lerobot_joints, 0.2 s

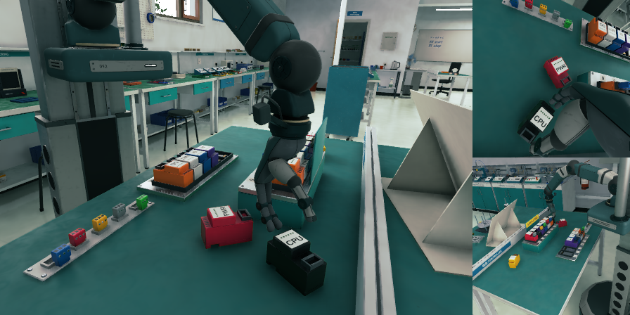R joints -3 70 61 50 -166, 714 13 873, 59 -12 -80, -78 15 -60, 81, tips 15 -1 124, 21 95 125, 4 95 125. Torso joints 743. Base. Camera 944 -352 1128, -65 68 -34, 71 70 3
{"j1.pos": -3.2, "j2.pos": 69.5, "j3.pos": 60.9, "j4.pos": 49.6, "j5.pos": -165.7, "grip.pos": 84, "thumb_x.pos": 15.1, "thumb_y.pos": -1.2, "thumb_z.pos": 124.1, "index_x.pos": 21.3, "index_y.pos": 94.7, "index_z.pos": 125.2, "middle_x.pos": 3.9, "middle_y.pos": 95.1, "middle_z.pos": 125.1, "t1.pos": 742.6, "forward.pos": 0.0, "left.pos": 0.0, "turn_left.pos": 0.0}

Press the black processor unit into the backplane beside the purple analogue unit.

{"j1.pos": -3.3, "j2.pos": 74.0, "j3.pos": 58.6, "j4.pos": 47.2, "j5.pos": -165.6, "grip.pos": 85, "thumb_x.pos": 15.0, "thumb_y.pos": -1.2, "thumb_z.pos": 124.1, "index_x.pos": 21.2, "index_y.pos": 94.3, "index_z.pos": 125.3, "middle_x.pos": 3.9, "middle_y.pos": 95.6, "middle_z.pos": 125.1, "t1.pos": 742.6, "forward.pos": 0.0, "left.pos": 0.0, "turn_left.pos": 0.0}
